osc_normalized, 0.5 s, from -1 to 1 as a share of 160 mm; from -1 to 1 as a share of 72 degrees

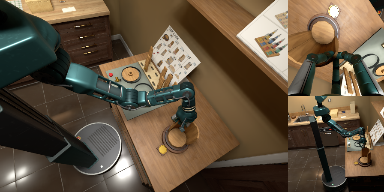R 420 -430 205, 1 4 -100, 18 98 4, 4, tips 0 -15 153, 7 4 150, -7 4 149. Base. Camera 34 -405 925, 43 26 -86, 68 -72 12

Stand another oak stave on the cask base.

[0.003, 0.001, -0.018, 0.000, 0.000, 0.000, 1.00, 0.000, -0.206, 0.149, 0.056, 0.125, 0.075, -0.031, 0.113, 0.050, 0.000, 0.000, 0.000]
